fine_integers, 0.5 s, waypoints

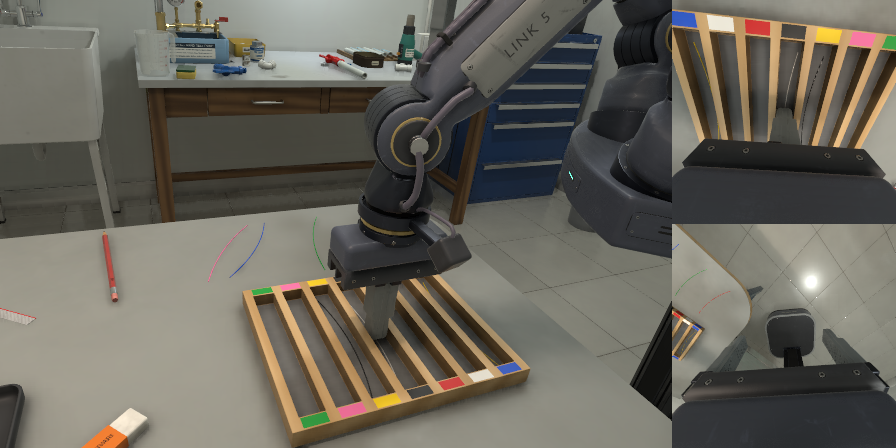R 445 31 1078, 0 0 -100, 0 -100 0, 110. L 403 512 820, 0 0 -100, 76 65 0, 0. Camera 336 927 1162, 25 -85 -47, -94 -32 8
44456,3137,107761,31400,-7,-34,11000,40320,51163,82048,13156,28503,14,0

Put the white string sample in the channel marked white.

44444,3147,107761,31411,-7,-19,11000,40328,51135,82098,13154,28497,25,700
